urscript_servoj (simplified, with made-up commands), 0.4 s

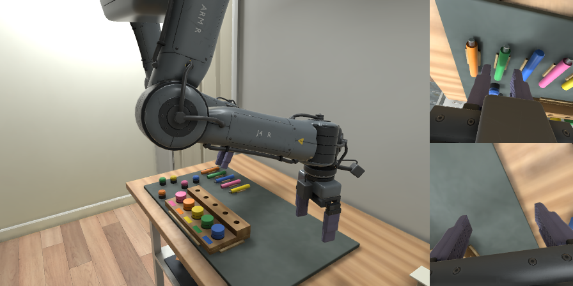R joints -28 3 13 108 -38 -76 -137, 245 -293 125, 2 0 -100, -26 -97 0, 94. L joints 4 0 -1 65 10 -95 -8, 337 248 62, -42 -1 -91, 2 -100 0, 32. Torso joints 758. Base. Camera -260 -663 527, 50 80 -32, 85 -53 -1
right: servoj([-0.4950, 0.0485, 0.2218, 1.8795, -0.6689, -1.3337, -2.3958])
right: rq_move(1)
left: servoj([0.0783, -0.0047, -0.0232, 1.1383, 0.1708, -1.6538, -0.1322])
left: rq_move(169)
set_torso([0.758])
set_base([0.000, 0.000, 0.0000])

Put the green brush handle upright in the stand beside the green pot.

left: servoj([0.1338, -0.0161, -0.0045, 0.9743, 0.1577, -1.5463, -0.1304])
left: rq_move(255)
